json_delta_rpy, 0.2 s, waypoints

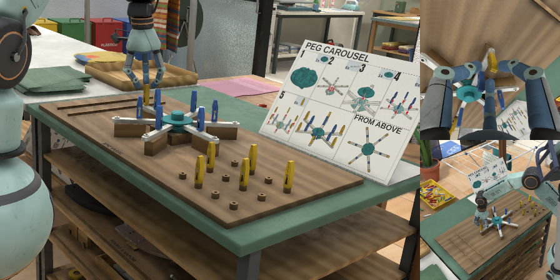R 489 286 969, 11 -1 -99, 99 -8 11, 31, tips 0 -23 146, 21 12 146, -20 12 147. Base. Camera -295 -907 1302, 62 71 -32, 77 -63 8

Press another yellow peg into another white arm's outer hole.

{"arm": {"position": {"x": -7.6, "y": -42.7, "z": 23.5}, "rotation": {"roll": -0.1, "pitch": 0.4, "yaw": 0.2}, "thumb": {"thumb_x": 0.0, "thumb_y": -0.1, "thumb_z": 0.0}, "index": {"index_x": 0.0, "index_y": 0.6, "index_z": 0.6}, "middle": {"middle_x": 0.0, "middle_y": -0.1, "middle_z": 0.0}}}
